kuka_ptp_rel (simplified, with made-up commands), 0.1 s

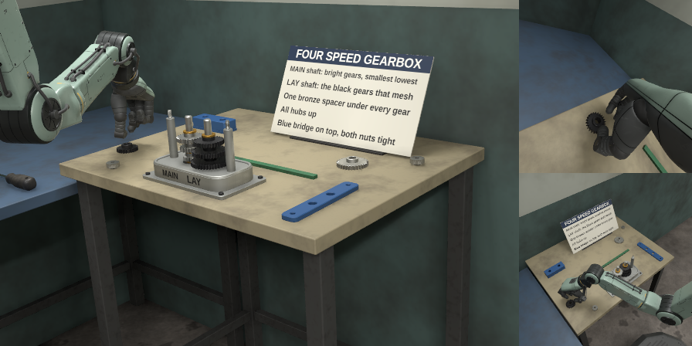R joints -27 10 96 9 -69 -2, 558 304 40, -6 10 -99, 86 52 0, 17, tips 22 31 129, 23 81 131, 8 53 89, -13 48 79. Torso joints 690. Base. Camera -426 -1104 494, 67 67 -32, 69 -72 -6

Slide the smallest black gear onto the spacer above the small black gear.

PTP_REL {A1 -0.39, A2 0.11, A3 -1.10, A4 -0.19, A5 1.04, A6 0.25}
